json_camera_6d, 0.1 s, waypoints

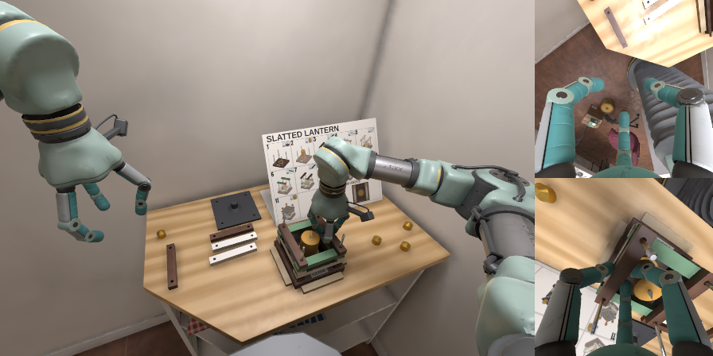R 161 147 637, 7 79 60, -93 27 -25, 22, tips 0 -23 147, 14 11 145, -13 11 145. L -256 60 388, 0 79 61, 93 -22 29, 63, tips 0 40 147, 35 -20 147, -34 -20 147. Base. Camera 601, 0 -79 -61
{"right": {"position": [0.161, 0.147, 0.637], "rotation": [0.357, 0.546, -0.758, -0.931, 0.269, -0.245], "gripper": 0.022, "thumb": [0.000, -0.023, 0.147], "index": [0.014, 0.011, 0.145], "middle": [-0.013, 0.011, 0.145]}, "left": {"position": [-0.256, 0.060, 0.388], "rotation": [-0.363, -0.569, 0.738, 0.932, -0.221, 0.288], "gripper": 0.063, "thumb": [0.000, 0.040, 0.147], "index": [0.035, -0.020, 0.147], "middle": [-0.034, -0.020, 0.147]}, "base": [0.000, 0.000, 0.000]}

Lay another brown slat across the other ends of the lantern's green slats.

{"right": {"position": [0.160, 0.140, 0.632], "rotation": [0.359, 0.544, -0.759, -0.932, 0.261, -0.253], "gripper": 0.022, "thumb": [0.000, -0.023, 0.147], "index": [0.014, 0.012, 0.145], "middle": [-0.013, 0.011, 0.145]}, "left": {"position": [-0.256, 0.060, 0.388], "rotation": [-0.362, -0.570, 0.737, 0.932, -0.221, 0.287], "gripper": 0.064, "thumb": [0.000, 0.041, 0.147], "index": [0.035, -0.020, 0.147], "middle": [-0.035, -0.020, 0.147]}, "base": [0.000, 0.000, 0.000]}
